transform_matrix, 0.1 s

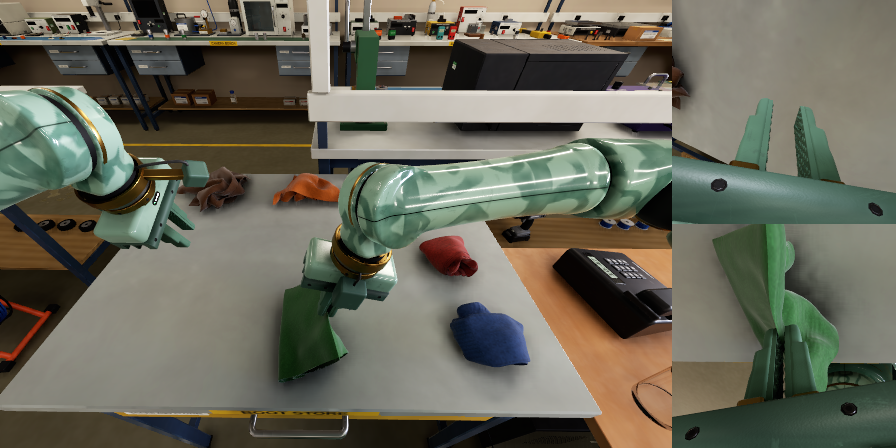R 395 13 910, -1 30 -96, 0 -96 -30, 4. L 490 248 974, 35 0 -94, -94 1 -35, 20. Base. Head 0 43. Camera 197 0 1269, 73 0 -68, 0 -100 0
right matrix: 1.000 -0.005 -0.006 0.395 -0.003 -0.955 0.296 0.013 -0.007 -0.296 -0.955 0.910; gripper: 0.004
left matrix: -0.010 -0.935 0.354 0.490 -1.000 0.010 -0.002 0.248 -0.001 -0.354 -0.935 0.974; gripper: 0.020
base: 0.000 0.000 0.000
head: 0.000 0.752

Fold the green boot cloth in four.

right matrix: 1.000 -0.005 -0.007 0.395 -0.002 -0.932 0.362 -0.001 -0.008 -0.362 -0.932 0.899
left matrix: -0.010 -0.935 0.354 0.490 -1.000 0.010 -0.002 0.249 -0.002 -0.354 -0.935 0.974
